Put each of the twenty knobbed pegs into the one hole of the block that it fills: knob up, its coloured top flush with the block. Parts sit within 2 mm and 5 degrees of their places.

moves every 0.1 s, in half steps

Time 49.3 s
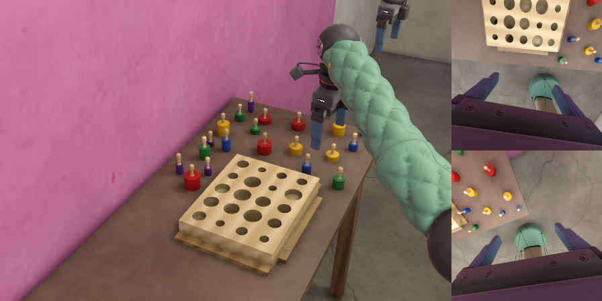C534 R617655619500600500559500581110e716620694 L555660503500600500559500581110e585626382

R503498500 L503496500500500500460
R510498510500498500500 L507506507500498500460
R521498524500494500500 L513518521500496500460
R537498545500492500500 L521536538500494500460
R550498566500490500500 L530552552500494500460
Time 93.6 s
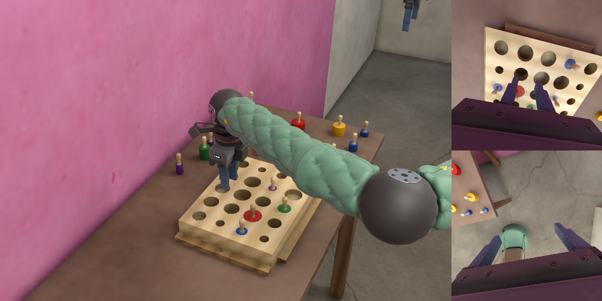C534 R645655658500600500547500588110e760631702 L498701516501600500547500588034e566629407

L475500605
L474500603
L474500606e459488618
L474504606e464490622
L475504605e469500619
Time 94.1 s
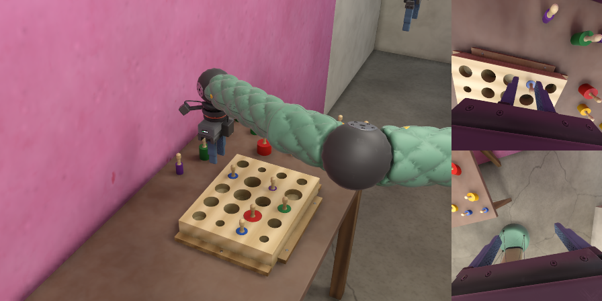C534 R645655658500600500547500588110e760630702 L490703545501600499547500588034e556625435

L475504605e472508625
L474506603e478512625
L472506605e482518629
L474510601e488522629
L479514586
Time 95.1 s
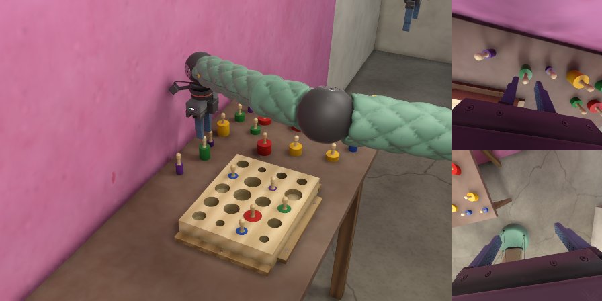C534 R646655658500600500547500588110e760631702 L480710583501600500547500588034e550631479

hold
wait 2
L499498496
L499498493
hold
hold
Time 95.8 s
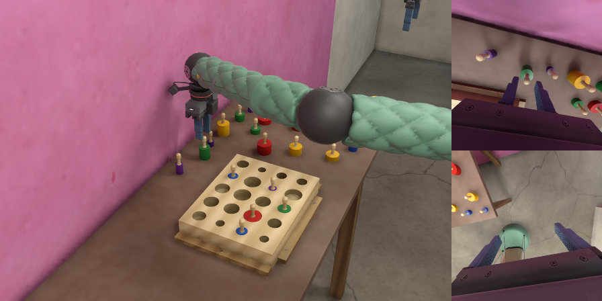C534 R646655658500600500547500588110e760631702 L480710583500600500547500588034e550631479

hold
L501516499
L501536499e499526527
L503538497
L501526499
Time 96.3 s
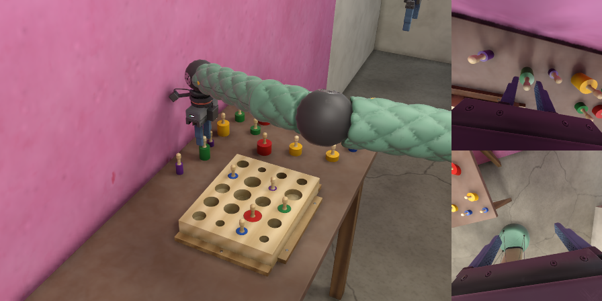C534 R645655658500600500547500588110e760630702 L480716583500600500547500588034e550633479

L501514499
hold
hold
L503496497501500501466
hold
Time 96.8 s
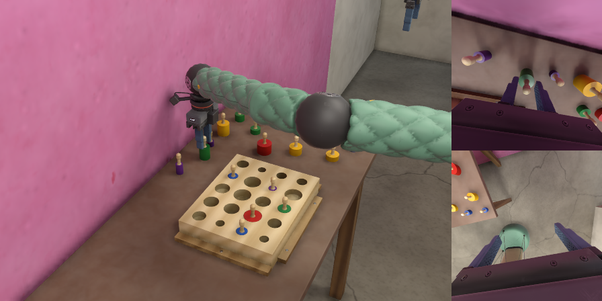C534 R646655658500600500547500588110e760630702 L480719583500600500547500588027e550635479

L500496497500500500500
hold
L501494499
L503482497
L504464493
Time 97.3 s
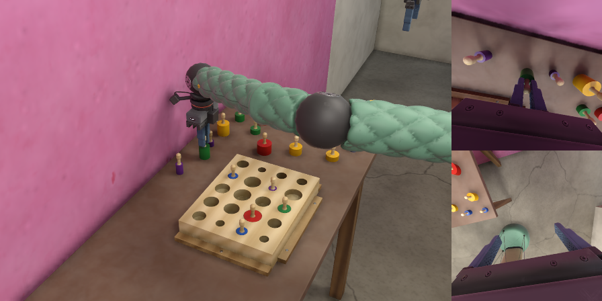C534 R645655658500600500547500588110e760630702 L480717583500600500547500588013e550634479

L511440480
L517424466e504468479
L528422449
L537432435
L539444423
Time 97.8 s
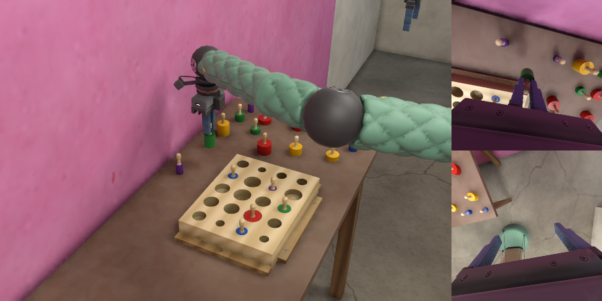C534 R646655658500600500547500588110e760631702 L485700572499600500547500588013e551624464

L542452415e511482421
L544464414e515484419
L548468412e515494419
L548474409e518500416
L549476408e521504416
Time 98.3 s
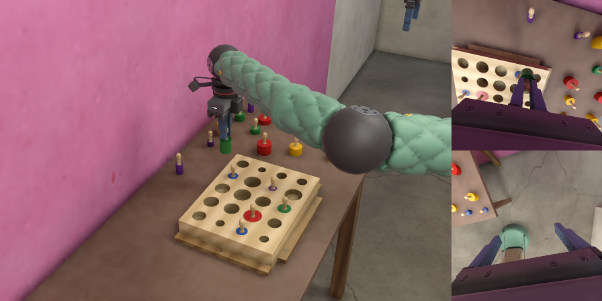C534 R645655658500600500547500588110e760631702 L497690548499600500547500588013e557620436

L549482411e524508419
L548484412e527514419
L546486411e528520421
L549488408e532522419
L551490409e535522422
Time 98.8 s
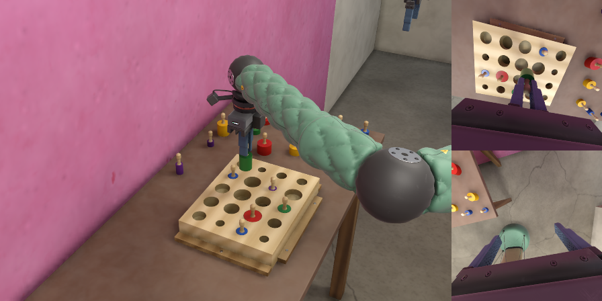C534 R645655658500600500547500588110e760631702 L511686524500600500547500588013e566624409

L549494411e538528422
L549504411e538536428
L546518414e541542428
L541540425e535544442
L535558436e531542452
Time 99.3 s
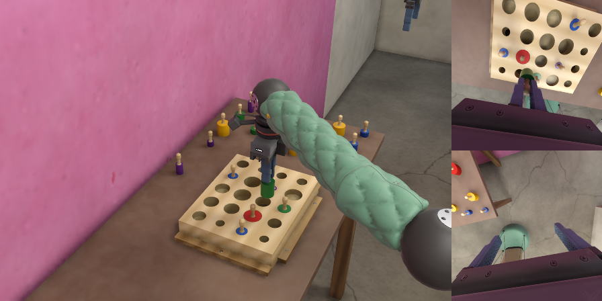C534 R645655658500600500547500588110e760631702 L523691500500600500547500588013e579635386

L524562459
L514552480
L507536493
L504522499
hold
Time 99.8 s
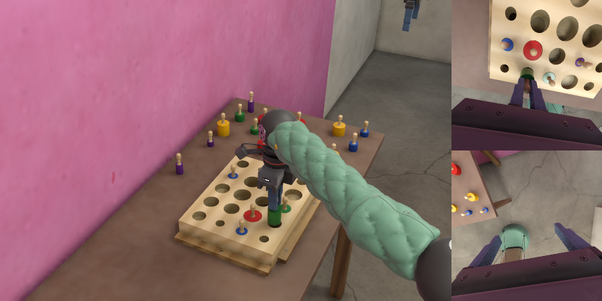C534 R645655658500600500547500588110e760631702 L526704494500600500547500588013e583641381

L503500500
L503496500
hold
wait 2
L503494503
L504494504
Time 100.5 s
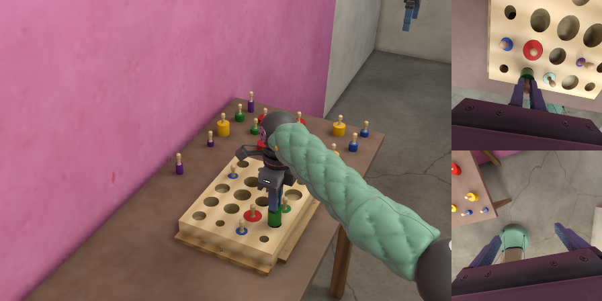C534 R645655658500600500547500588110e760631702 L526705494500600500547500588013e583641381

hold
hold
hold
L503498497
L503504497
L503508500
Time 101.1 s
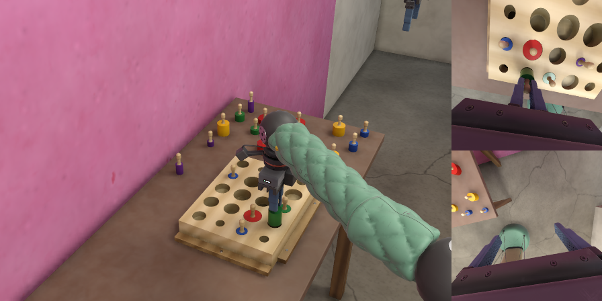C534 R645655658500600500547500588110e760631702 L526705494500600500547500588013e583641381

L503514500
L503520500
L503524500
L503524500
L503524500
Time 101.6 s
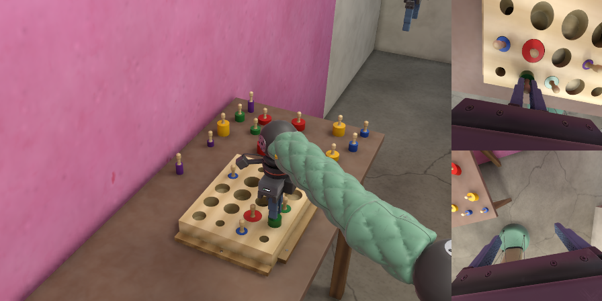C534 R645655658500600500547500588110e760631702 L526712494500600500547500588013e582642381

L503522500
L503514500
L501508501
hold
hold
